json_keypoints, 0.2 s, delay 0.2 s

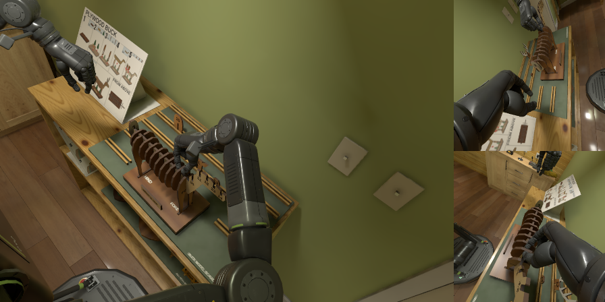R 438 -53 1094, -26 1 -96, 5 100 0, 0, tips 15 35 124, 16 55 125, 7 44 65, -10 42 58, -21 41 53. L 377 312 1151, -1 0 -100, -58 82 0, 5, tips 15 -33 125, 16 -61 125, 6 -44 74, -10 -40 66, -21 -39 60. Base. Camera 145 -382 1703, 54 36 -76, 68 -72 14
{"right": {"points": [469.3, -54.4, 1209.9, 437.2, -62.9, 1094.1, 438.2, -43.0, 1094.1], "thumb": [15.0, 34.7, 123.7], "index": [16.3, 55.1, 125.2], "middle": [6.6, 44.2, 64.8], "ring": [-9.7, 41.9, 57.8], "little": [-21.3, 41.1, 52.5]}, "left": {"points": [377.5, 311.8, 1271.2, 369.5, 321.7, 1151.3, 383.9, 301.4, 1151.2], "thumb": [15.0, -32.6, 124.9], "index": [15.7, -61.4, 125.5], "middle": [6.5, -43.5, 74.0], "ring": [-10.0, -40.1, 66.1], "little": [-21.0, -38.7, 59.8]}, "base": [0.0, 0.0, 0.000]}

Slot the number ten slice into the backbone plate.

{"right": {"points": [469.4, -54.3, 1210.0, 437.1, -64.7, 1094.3, 438.4, -41.0, 1094.3], "thumb": [14.9, 33.2, 123.7], "index": [15.1, 59.9, 125.1], "middle": [6.6, 44.2, 68.8], "ring": [-9.7, 40.9, 61.8], "little": [-21.3, 41.1, 55.5]}, "left": {"points": [377.6, 312.0, 1271.2, 369.6, 322.1, 1151.2, 384.2, 301.5, 1151.2], "thumb": [14.9, -32.6, 124.9], "index": [15.9, -60.8, 125.1], "middle": [6.5, -43.5, 74.2], "ring": [-10.1, -40.0, 66.1], "little": [-20.7, -38.7, 59.9]}, "base": [-0.1, -0.1, 0.000]}
